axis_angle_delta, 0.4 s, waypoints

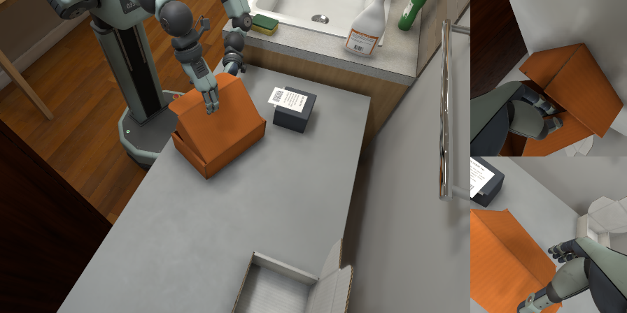R 633 -173 219, -25 2 -97, 96 -9 -25, 81, tips 13 -10 103, 18 88 105, 3 89 105, -11 90 103. L 638 -37 100, 95 -25 -19, 29 93 24, 0, tips 12 -29 104, 17 -39 104, 4 -38 104, -10 -44 100. Base. Camera 1063 -526 773, -36 40 -84, 74 67 0

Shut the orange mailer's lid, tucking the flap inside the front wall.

right position: 0.1 -0.1 0.0; rotation: -0.03 -0.72 0.70 0.1; gripper: 8.0; thumb: 0.0 0.0 0.0; index: 0.0 0.1 0.0; middle: 0.0 0.0 0.0; ring: 0.0 0.0 0.0
left position: 0.0 0.0 -0.1; rotation: 0.74 0.58 -0.35 0.3; thumb: -0.3 -2.1 -0.9; index: -0.2 2.3 -1.5; middle: 0.0 0.3 -0.2; ring: 0.0 0.0 0.0
base: 0.0 0.0 0.0
